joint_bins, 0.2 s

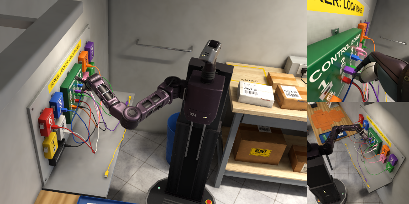R joints 82 20 75 103 -99 -63 60, 163 -637 1155, 8 -50 -86, -99 -17 1, 0, tips 12 33 104, 14 47 105, 6 37 58, -8 33 52, -17 33 47. Torso joints 740. Base. Camera 1429 54 2152, -79 -18 -59, -28 96 8

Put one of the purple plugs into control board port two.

127 131 128 120 127 127 133 1 128 129 127 128 126 127 128 128 127 128 128 127 128 128 127 128 128 128 128
